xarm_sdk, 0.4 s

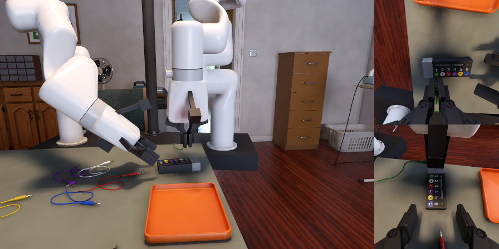R 465 131 857, -24 73 -64, 95 32 0, 66. L 432 227 888, -5 -2 -100, 28 -96 0, 6. Camera 1050 296 1074, -97 -11 -24, -11 99 -1
right.set_servo_cartesian([464.8, 131.4, 856.5, 179.7, -50.0, 108.6])
right.set_gripper_position(634)
left.set_servo_cartesian([432.0, 226.7, 888.0, 179.8, 3.3, 16.2])
left.set_gripper_position(57)

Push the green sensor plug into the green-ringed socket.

right.set_servo_cartesian([462.9, 133.4, 854.7, 179.9, -49.9, 108.3])
left.set_servo_cartesian([432.0, 226.8, 886.0, 179.8, 3.4, 16.3])
left.set_gripper_position(0)
